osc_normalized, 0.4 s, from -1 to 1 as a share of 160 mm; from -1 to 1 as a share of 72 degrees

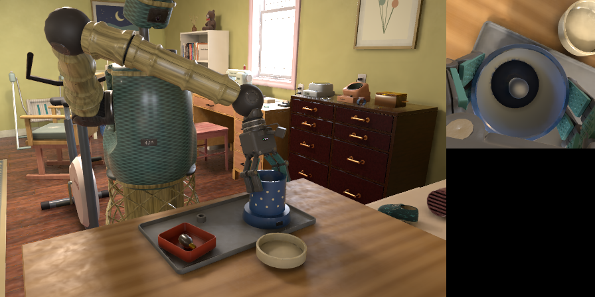R 671 319 103, 34 19 -92, 50 -87 1, 95. Camera 1493 42 443, -95 18 -27, 18 98 0

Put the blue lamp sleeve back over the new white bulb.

[-0.003, 0.004, -0.008, 0.000, 0.000, 0.000, -1.00]
